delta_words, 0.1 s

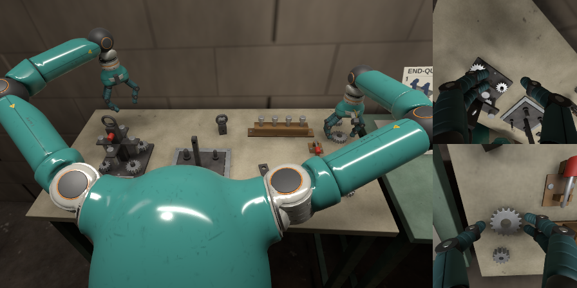R 408 693 737, -2 100 1, -100 -2 7, 66, tips 0 -42 146, 12 41 147, -12 41 147. L -374 556 811, 0 100 0, 86 0 51, 53, tips 0 36 146, 12 -34 147, -12 -34 147. Base. Camera 1571, -5 70 72, 100 7 0

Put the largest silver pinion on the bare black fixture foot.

R down 8 tipaway 0 open 1t500500500i500500500m500500500 L right 0 open 1t500500500i500500500m500500500
